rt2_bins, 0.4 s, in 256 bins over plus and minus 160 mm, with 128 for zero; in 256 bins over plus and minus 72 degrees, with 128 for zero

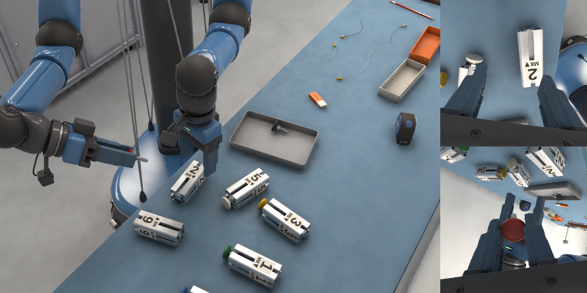R 609 -126 190, 0 87 -50, -90 -22 -39, 28. L 580 15 121, 2 -3 -100, -82 -57 0, 64. Camera 1245 -43 870, -68 11 -73, 16 99 0

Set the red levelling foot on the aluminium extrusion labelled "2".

0 128 86 133 127 114 136 254 118 101 97 131 130 151 83
